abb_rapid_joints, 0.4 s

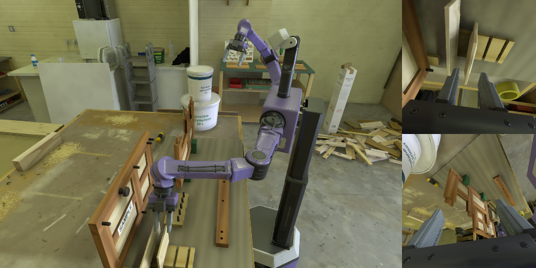R joints 143 51 91 96 99 118 123, 377 -137 512, 17 46 -87, -97 21 -9, 94. L joints 98 94 88 66 29 110 -139, 337 799 159, -10 37 -92, -96 -27 0, 35. Torso joints 784. Base. Camera 4 1259 866, 33 -80 -51, -93 -38 0
T_ROB_R: MoveAbsJ [143.2,50.5,91.0,96.2,99.0,117.8,123.3], vmax, fine, tool0;
T_ROB_R: g_MoveTo 93.7;
T_ROB_L: MoveAbsJ [98.3,94.0,88.2,65.8,29.2,109.9,-139.3], vmax, fine, tool0;
T_ROB_L: g_MoveTo 35.4;
Set_torso [784.4];
Set_base [0.0,0.0,0.0];

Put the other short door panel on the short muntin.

T_ROB_R: g_MoveTo 94.0;
T_ROB_L: MoveAbsJ [95.3,92.4,80.9,59.9,39.9,96.6,-133.1], vmax, fine, tool0;
